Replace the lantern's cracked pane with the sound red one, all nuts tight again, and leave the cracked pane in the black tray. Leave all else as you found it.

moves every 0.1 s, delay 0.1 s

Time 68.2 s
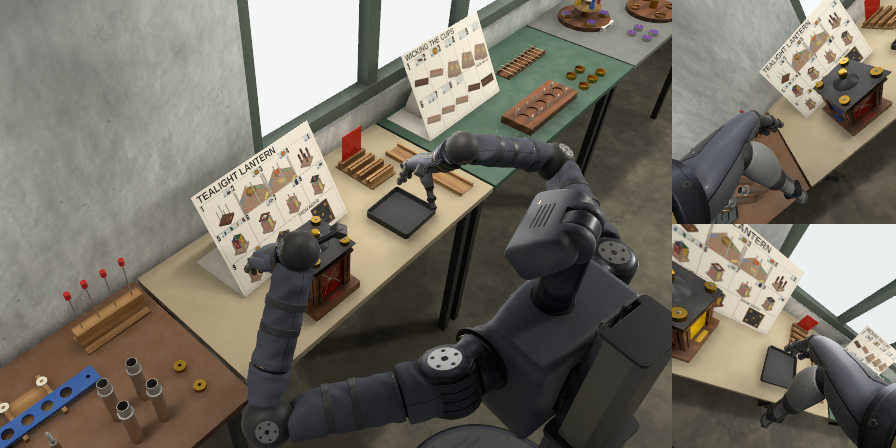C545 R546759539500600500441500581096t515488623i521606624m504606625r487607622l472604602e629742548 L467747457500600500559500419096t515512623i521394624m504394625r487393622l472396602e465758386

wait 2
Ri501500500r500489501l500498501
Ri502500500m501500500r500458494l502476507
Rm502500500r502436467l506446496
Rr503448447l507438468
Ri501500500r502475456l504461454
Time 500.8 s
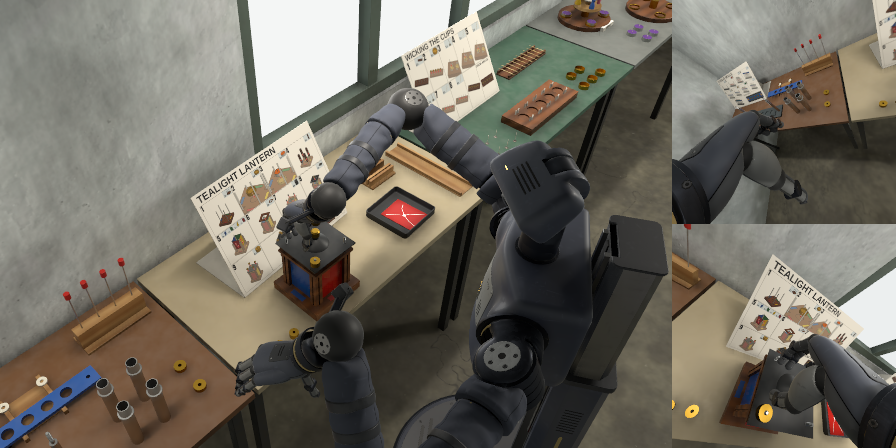C545 R474765505500600501441500581040t515519624i524574625m506574625r490540566l479539559e537704548 L472734390500600500597500474096t515512623i521394624m504394625r487393622l472396602e515745334

R485536454499477501500e480523481
R485539456499476501500
R487542459499476500500
R488545463499477500500
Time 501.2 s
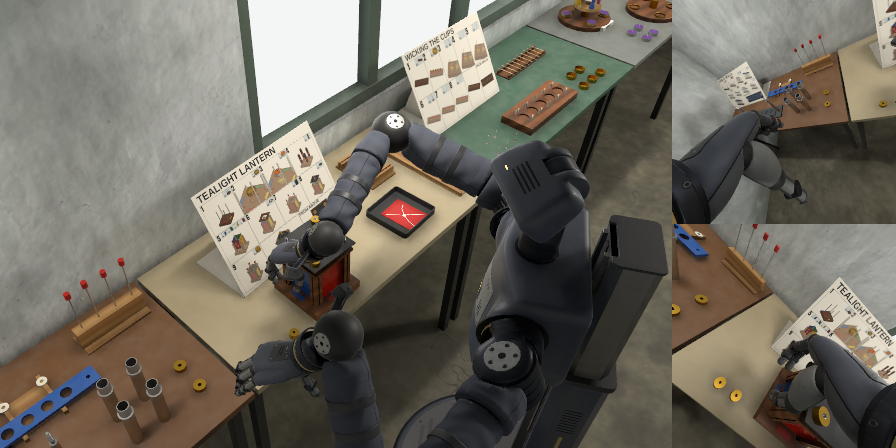C545 R466783483501600501414500551040t515519624i524574625m506574625r490540566l479539559e528713539 L472734390500600500597500474096t515512623i521394624m504394625r487393622l472396602e515745334

R490548468499478501500e488528486
R492549475499478501500e491528489
R494544483500481501500e495526495
R497536491500486501500e497521497
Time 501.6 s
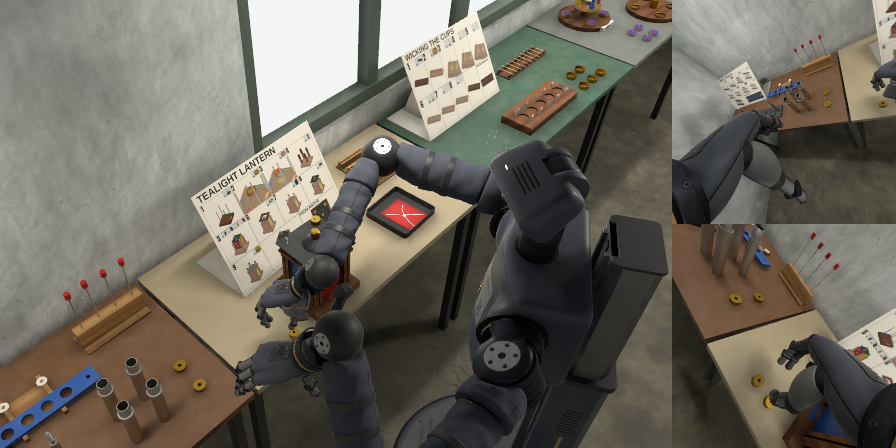C545 R462800471501600500403501524040t515519624i524574625m506574625r490540566l479539559e522725533 L472734391500600500597500474096t515512623i521394624m504394625r487393622l472396602e515745334

R499524497499491501500
R500511500499496500500
hold
hold
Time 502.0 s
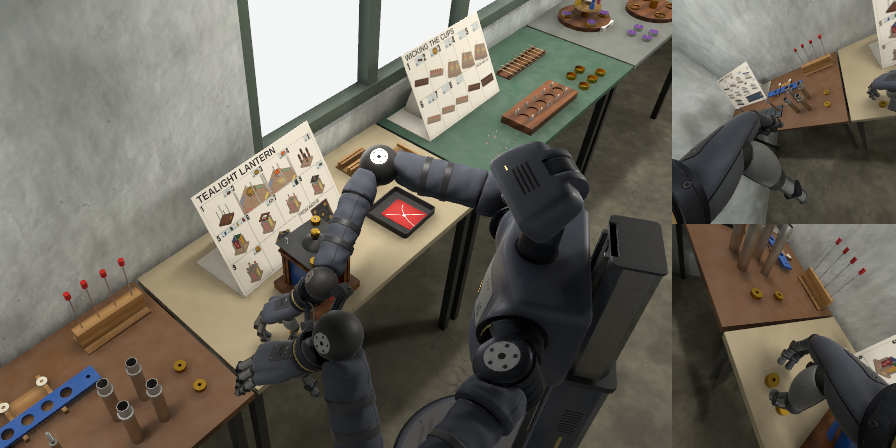C545 R461811468500600500400500510040t515519624i524574625m506574625r490540566l479539559e521731532 L472734391500600500597500474096t515512623i521394624m504394625r487393622l472396602e515745334

hold
R500506501t500505500i500495500m500496500
R500513502
R500516501t500505500i500495500
R500514500t500504500i500495500m500496500
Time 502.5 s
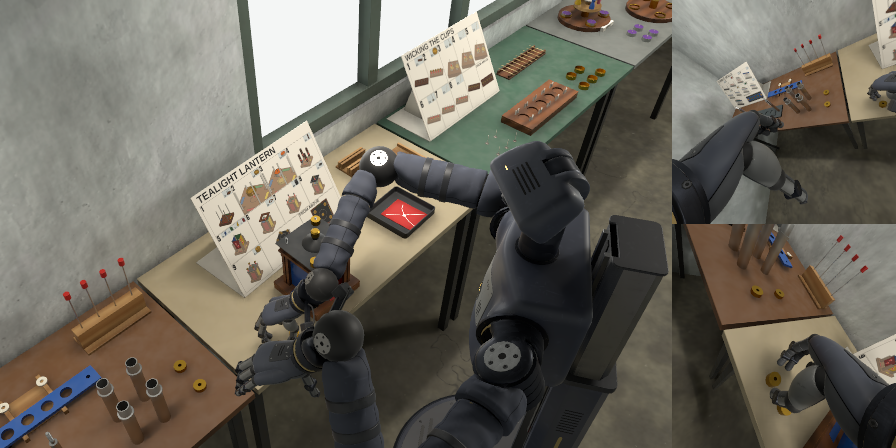C545 R461814469500600500400500510034t515522624i524571625m506571625r490540566l479539559e521733532 L472734391500600500597500474096t515512623i521394624m504394625r487393622l472396602e515745334

R501509500t500504500i500495500m500496501
Rt500504500i500495500m500496501
Rt500504500i500495500m500496500
Rt500504500i500495500m500494500
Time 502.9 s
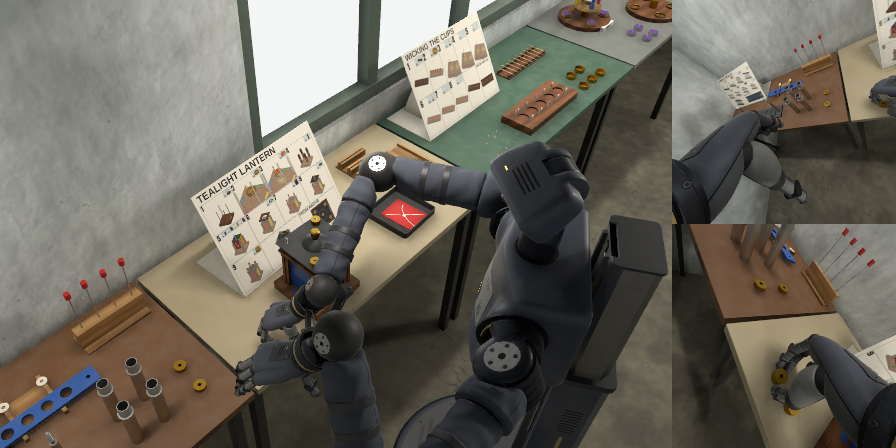C545 R462818468500600500400500510024t515527624i524565625m506567626r490540566l479539559e521736532 L472734391500600500597500474096t515512623i521394624m504394625r487393622l472396602e515745334

Rt500504500i500497500m500494500
Rt500499500i499500500m500495500
Rt500503499i499497499m500499499
Rt501509498i499495499m500497498r500500499l500500499
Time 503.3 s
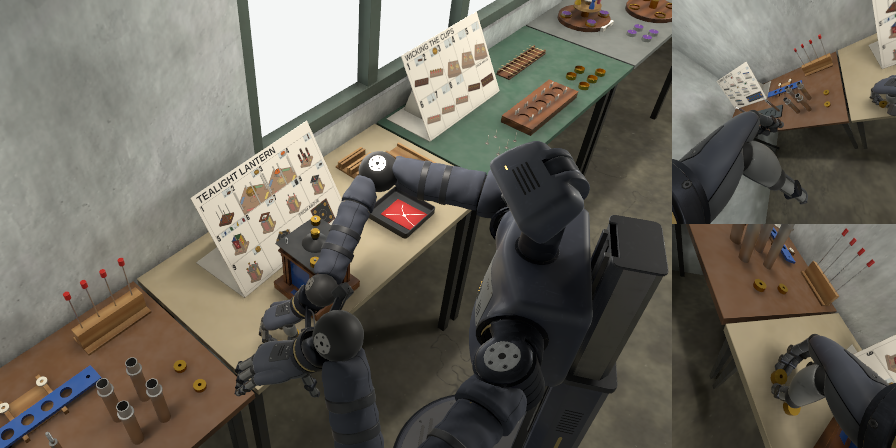C545 R462818469500600500400500510019t515528625i524563626m506562626r490540566l479539559e521736532 L472734391500600500597500474096t515512623i521394624m504394625r487393622l472396602e515745334

Rt501512497i499494498r500500497l500500497
R500499500l501500497
R500493500i499494498m500496498r500500497
R500486501500499500500m500495498r500500497l501501498
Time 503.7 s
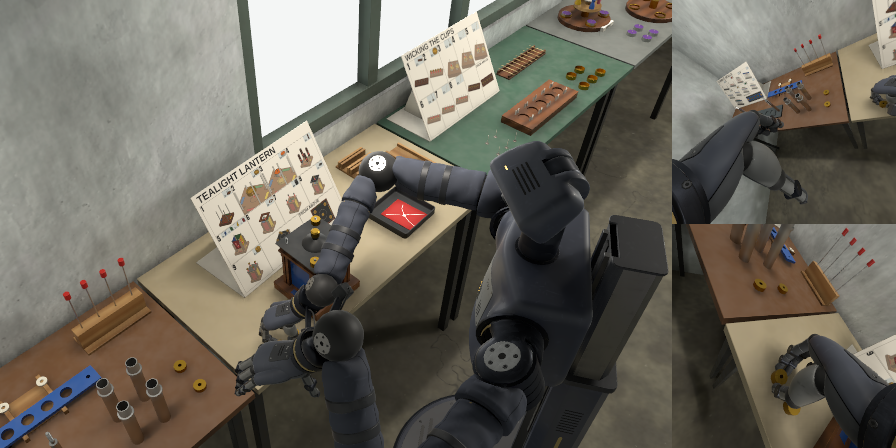C545 R462818469500600500400500510018t515529624i524562626m506562625r490540564l479539557e521736532 L472734391500600500597500474096t515512623i521394624m504394625r487393622l472396602e515745334

R500476503500491500500l500500498e505480511
R501467507500482500500t501511497r500500497l500500498
R501459516500474500500i499493498r500500497l500500498
R503455524500469499500t501512497l500501498
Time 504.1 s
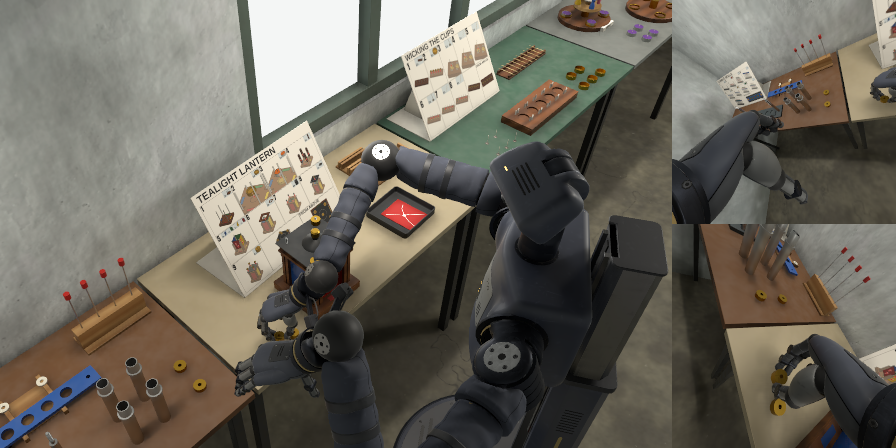C545 R462808470500600501400500497017t515530624i524562625m506562625r490540561l479540555e523729536 L472734390500600500597500474096t515512623i521394624m504394625r487393622l472396602e514746334

R503457528500469500500t501513497i499492498m500494498r500501497l500501498e525469534
R502462528499471500500l500501498e524476529
R502466528499472500500e522490527
R501469529499473500500t502513496r499501499l500501499e520513529
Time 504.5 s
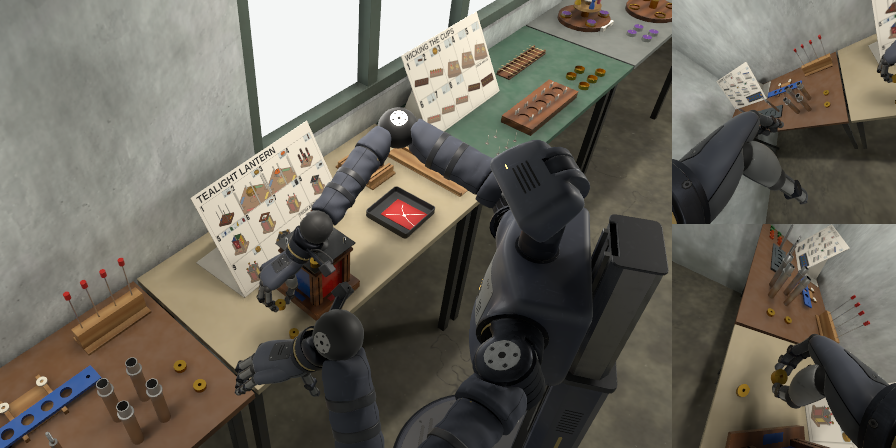C545 R463790481500600501411500454017t514530624i524561626m506562625r490541557l479541552e533717551 L472734391500600500597500474096t515512623i521394624m504394625r487393622l472396602e515745334

R501469531500473500500e517528527
R503470536500470499500e513534521
R504467542500467499500r500502499e509524513
R504470544500466499500e501511503
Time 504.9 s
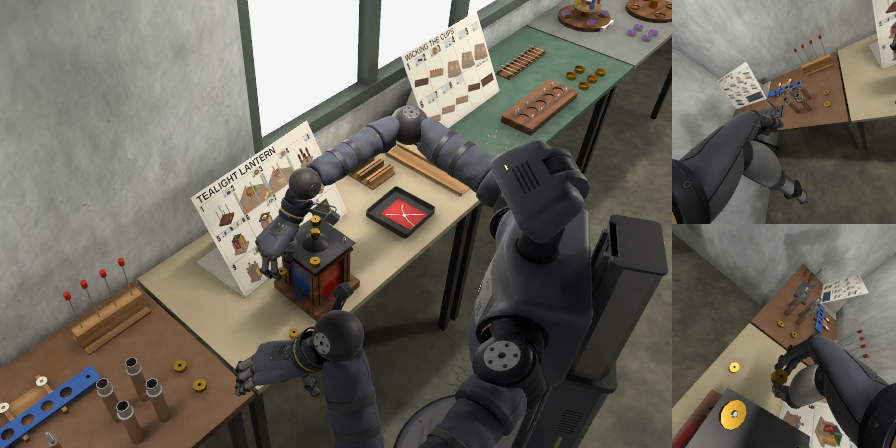C545 R463777495499600501437500422017t514530624i524561626m506562625r490541556l478542551e541725562 L472734391500600500597500474096t515512623i521394624m504394625r487393622l472396602e515745334

R504476542500468499500e497502497
R503489534500474499500
R502501524500481499500
R501507513500489499500
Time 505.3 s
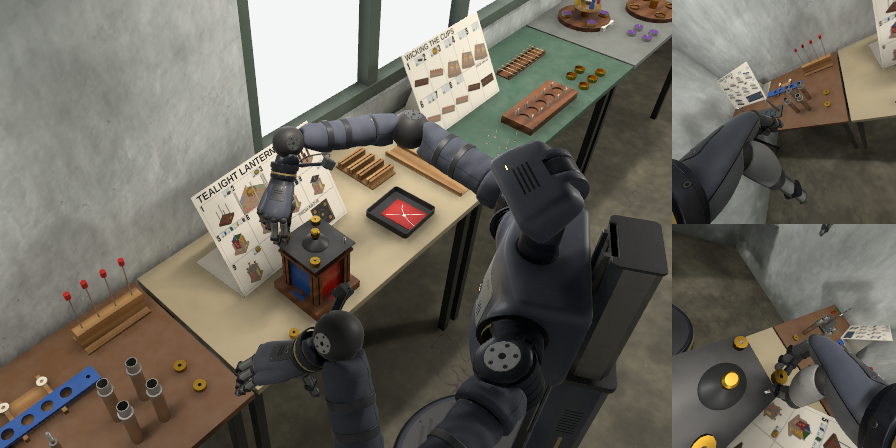C545 R465766512499600500478499403017t514530624i524561626m506562625r490543556l478542551e541728562 L472734391500600500597500474096t515512623i521394624m504394625r487393622l472396602e515745334

R500504505
R501501500501499499500
hold
hold
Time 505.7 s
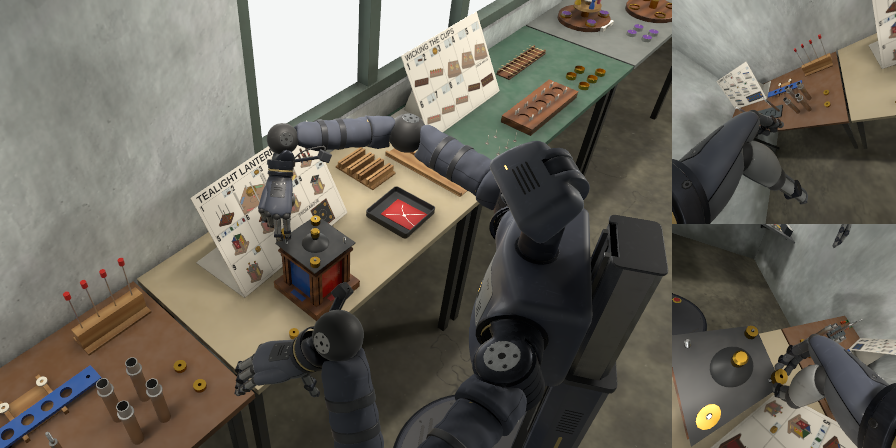C545 R465768515500600500488500401017t514530624i524561626m506562625r490543556l478542551e540730561 L472734391500600500597500474096t515512623i521394624m504394625r487393622l472396602e515745334

R500502500
R499505500
R500507499
R500507499t503513496
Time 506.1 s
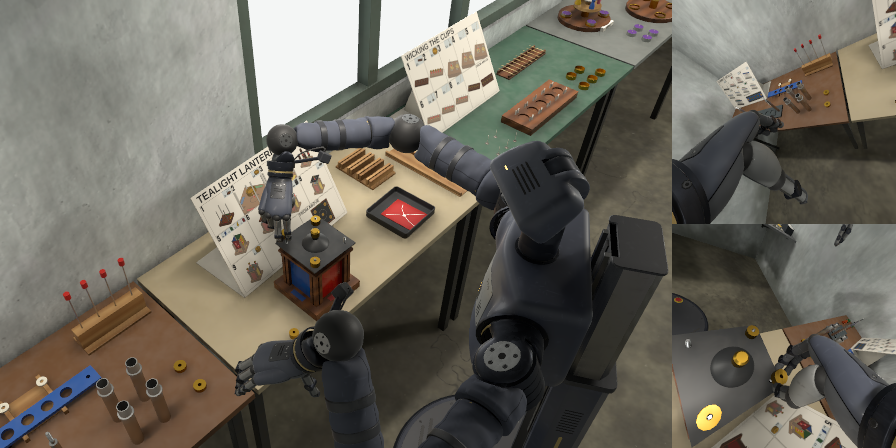C545 R465769515500600500488500401017t514530624i524561626m506562625r490543556l478542551e539730561 L472734391500600500597500474096t515512623i521394624m504394625r487393622l472396602e515745334

R500508500
R500510501
R500508500500503500500
R500504500500509500500
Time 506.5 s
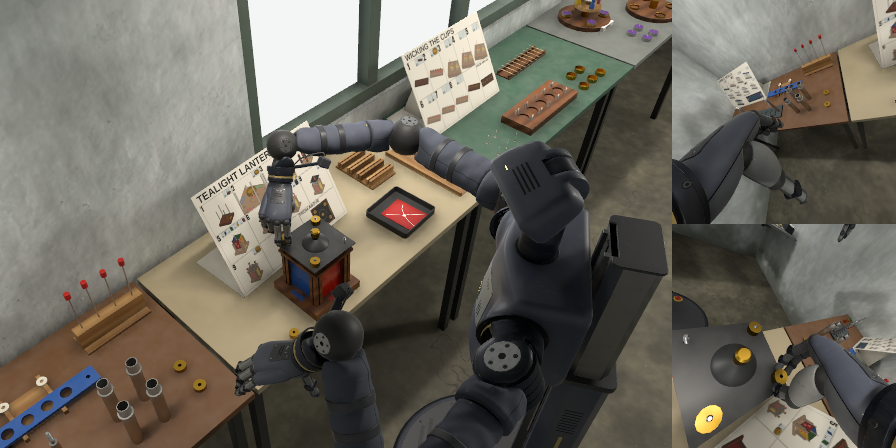C545 R465773515500600500488500401017t515530624i524561626m506562625r490543556l478542551e539732561 L472734391500600500597500474096t515512623i521394624m504394625r487393622l472396602e515745334

R500500500500519500500
R500500501500530501500e521491519
R500500501500537501500
R500500501500540500500e523479516
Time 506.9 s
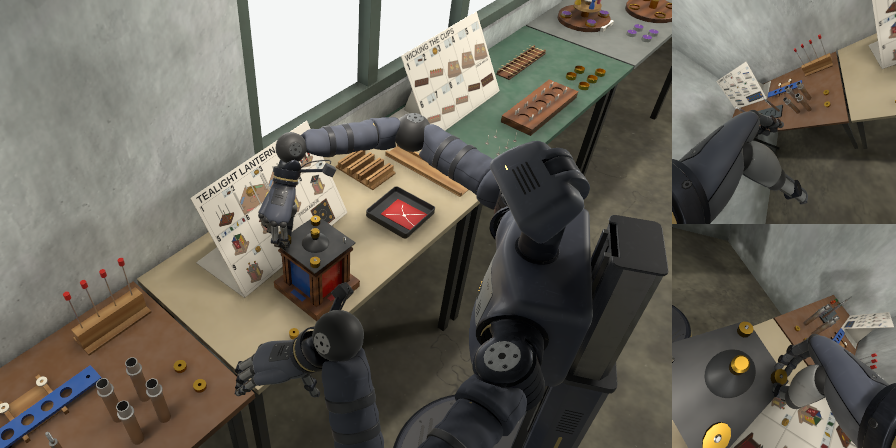C545 R465774515501600500468500405016t515530624i525561626m506561625r490543556l478542551e545731566 L472734391500600500597500474096t515512623i521394624m504394625r487393622l472396602e515745334

R500500501500541500500
R500500501500541500500
R500500501500540500500
R500500501500540500500e500478495
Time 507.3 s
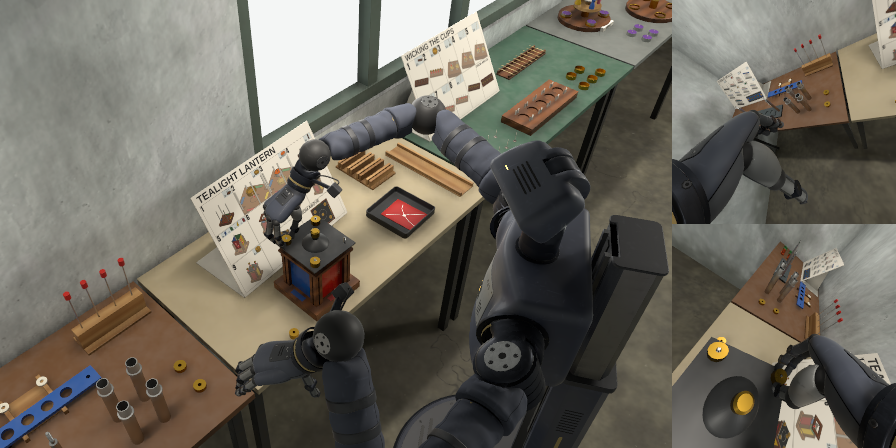C545 R465774515500600501416500446016t515530624i525561626m506561625r490543556l478542551e552722571 L472734390500600500597500474096t515512623i521394624m504394625r487393622l472396602e515745334

R500500501500541500500e495476490
R500500502500543500500
R500501502500546500500
R500501502501551500500e475486473
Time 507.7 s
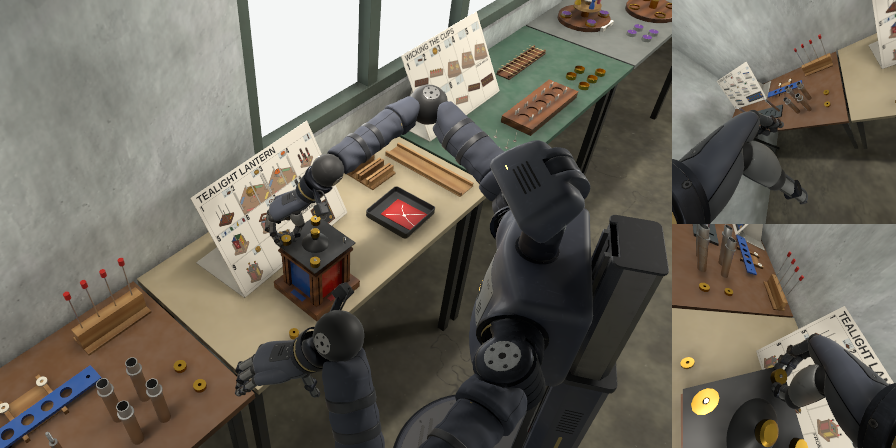C545 R465774515500600500400500495016t515530624i525562626m506561625r490543556l478542551e551713567 L472734390500600500597500474096t515512623i521394624m504394625r487393622l472396602e515745334

R500500502501556500500
R500500502500559500500e466492460
R500501502500560500500
R501501502500560500500e469503457
